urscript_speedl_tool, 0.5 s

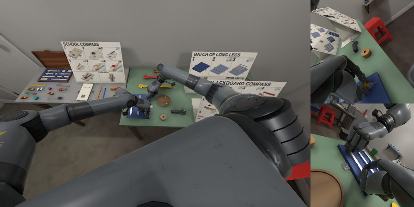R -22 676 435, -13 99 -8, -84 -15 -52, 0, tips 35 77 94, 30 110 120, 6 40 65, -13 38 59. L -70 664 299, 0 100 0, -99 0 -12, 0, tips 15 -35 123, 24 -58 125, 6 -44 64, -13 -41 58. Base. Head -24 61. Camera 696, 0 88 48, 100 0 0

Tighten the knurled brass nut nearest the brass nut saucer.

speedl(in_tool([0.000, 0.000, 0.000, 0.00, 0.00, 0.00]), a=5) # right
rq_move(255) # right
set_thumb([0.000, 0.000, 0.000]) # right
set_index([0.000, 0.000, 0.001]) # right
set_middle([0.000, 0.000, 0.000]) # right
set_ring([0.000, 0.000, 0.000]) # right
speedl(in_tool([0.001, -0.006, -0.001, 0.01, -0.01, 0.71]), a=5) # left
rq_move(254) # left
set_thumb([0.000, 0.000, 0.000]) # left
set_index([0.000, 0.000, 0.000]) # left
set_middle([0.000, 0.000, 0.000]) # left
set_ring([0.000, -0.002, -0.002]) # left
set_base([0.000, 0.000, 0.000])
set_head([0.00, 0.00])
